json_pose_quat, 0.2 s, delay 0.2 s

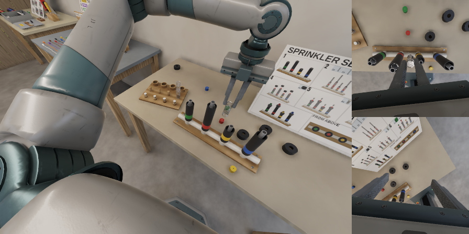R 603 -348 418, 0 0 -100, -83 -55 0, 128. L 530 25 231, 1 1 -100, 0 -100 -1, 23. Base. Camera 123 35 569, 56 31 -77, 48 -88 0
{"right": {"position": [0.603, -0.348, 0.418], "rotation": [0.000, -0.881, 0.472, -0.001], "gripper": 0.128}, "left": {"position": [0.530, 0.025, 0.231], "rotation": [0.003, -1.000, 0.001, -0.003], "gripper": 0.023}, "base": [0.000, 0.000, 0.000]}

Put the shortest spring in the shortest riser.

{"right": {"position": [0.603, -0.349, 0.418]}, "left": {"position": [0.489, -0.016, 0.229], "rotation": [0.000, -1.000, 0.001, 0.000], "gripper": 0.000}}
